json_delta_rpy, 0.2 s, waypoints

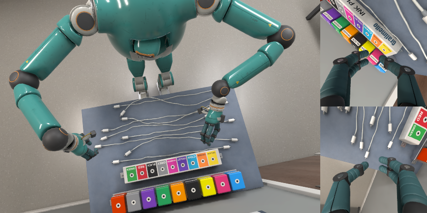R 517 -329 150, 7 12 -99, 92 37 11, 23, tips 0 -20 146, 12 20 147, -12 20 147. L 581 178 127, 79 -26 -56, -19 76 -62, 23, tips 0 21 145, 12 -19 146, -12 -19 146. Base. Camera 618 -48 992, -26 5 -97, 18 98 0

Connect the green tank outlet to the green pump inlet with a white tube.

{"right": {"position": {"x": 11.3, "y": 6.8, "z": -6.0}, "rotation": {"roll": -0.8, "pitch": 1.1, "yaw": -3.0}, "grip": 0.19, "thumb": {"thumb_x": 0.0, "thumb_y": -0.3, "thumb_z": 0.1}, "index": {"index_x": 0.0, "index_y": -0.4, "index_z": 0.7}, "middle": {"middle_x": 0.0, "middle_y": -0.4, "middle_z": 0.7}}, "left": {"position": {"x": 6.7, "y": 11.7, "z": -3.9}, "rotation": {"roll": -0.4, "pitch": 6.8, "yaw": 6.5}, "thumb": {"thumb_x": 0.0, "thumb_y": 0.3, "thumb_z": 0.1}, "index": {"index_x": 0.0, "index_y": -0.3, "index_z": 0.1}, "middle": {"middle_x": 0.0, "middle_y": -0.3, "middle_z": 0.1}}, "base": {"forward": -0.2, "left": -0.1, "turn_left": 0.0}}
